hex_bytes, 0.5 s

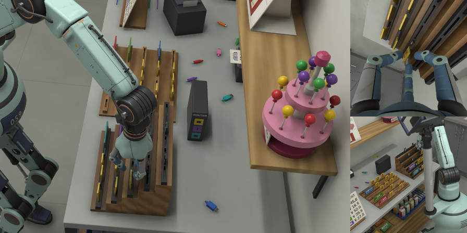R 8 1147 859, 1 100 1, 100 0 -2, 29, tips 0 -24 146, 19 12 146, -19 12 146. Base. Camera 2132, 8 73 68, 99 -11 0

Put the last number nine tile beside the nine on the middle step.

D2D6C280B7F77F981BCA1800800800800800800800800800800800800
